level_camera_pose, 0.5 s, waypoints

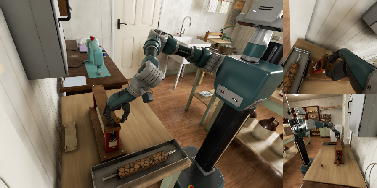R -53 397 406, 0 100 -1, -99 0 -11, 21, tips 14 29 124, 24 64 125, 6 66 125, -10 43 56, -22 42 51. Base. Camera 1339, 6 55 84, 99 -10 0
R487599352500600499401500489021t500500500i500500500m500500500r500500500l500500500 B500500500

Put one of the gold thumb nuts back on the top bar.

R487599351500600500400500503027t500497500i500503500m500503500l501500501
